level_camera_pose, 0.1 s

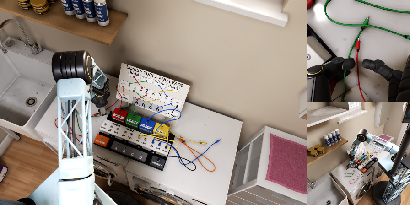R -283 1340 675, -17 98 -6, -49 -3 87, 15, tips 0 -20 158, 30 122 160, 0 18 160, -30 125 157. Base. Camera 1401, 4 88 48, 100 -5 0
R429835419483598494451497587015t500500500i500500500m500500500r500500500 B500500500

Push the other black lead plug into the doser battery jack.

R430843419489599497445497584015i500503497
